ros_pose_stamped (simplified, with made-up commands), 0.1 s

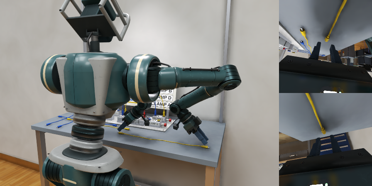R 339 -398 41, 3 -68 -74, 100 3 1, 30. L 327 62 39, -3 68 -73, -100 -4 0, 30. Base. Camera -675 -526 462, 89 42 -19, 42 -91 -1
right_pose: {position: {x: 0.3386, y: -0.3978, z: 0.0406}, orientation: {x: 0.651, y: 0.667, z: -0.249, w: 0.265}}
right_gripper: {position: 0.0304}
left_pose: {position: {x: 0.3268, y: 0.0615, z: 0.0392}, orientation: {x: -0.670, y: 0.646, z: 0.264, w: 0.254}}
left_gripper: {position: 0.0305}
base: {forward: 0.0000, left: 0.0000, turn_left: 0.000}

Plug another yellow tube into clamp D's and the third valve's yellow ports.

right_pose: {position: {x: 0.3387, y: -0.3978, z: 0.0366}, orientation: {x: 0.649, y: 0.667, z: -0.253, w: 0.265}}
left_pose: {position: {x: 0.3276, y: 0.0620, z: 0.0353}, orientation: {x: -0.670, y: 0.647, z: 0.263, w: 0.253}}
